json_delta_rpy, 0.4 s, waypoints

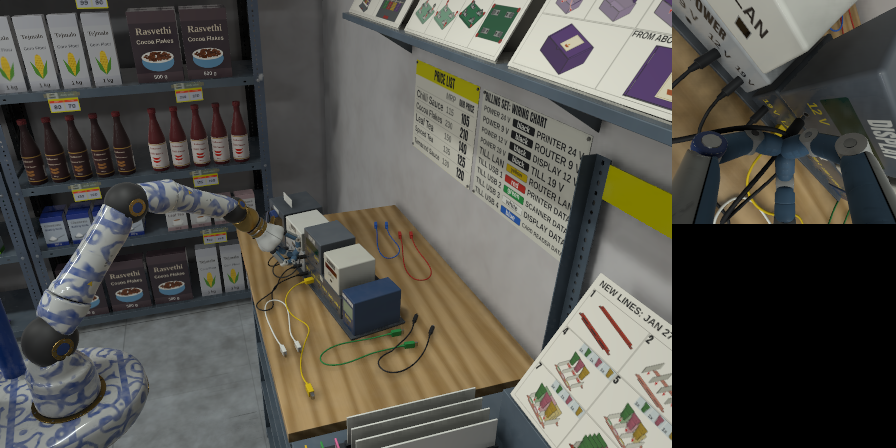R 715 209 956, 66 -9 -74, 25 -91 33, 0, tips 0 -9 133, 4 3 132, -8 6 134. Base. Camera 238 -1099 1790, 38 80 -46, 90 -43 -2

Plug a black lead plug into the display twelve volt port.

{"arm": {"position": {"x": 7.2, "y": -0.5, "z": 0.0}, "rotation": {"roll": 0.0, "pitch": -0.2, "yaw": 0.1}, "grip": 0.03, "thumb": {"thumb_x": 0.0, "thumb_y": 14.0, "thumb_z": -11.0}, "index": {"index_x": -15.3, "index_y": -9.0, "index_z": -14.4}, "middle": {"middle_x": 17.7, "middle_y": -11.3, "middle_z": -16.5}}, "base": {"forward": -0.2, "left": 0.0, "turn_left": 0.0}}
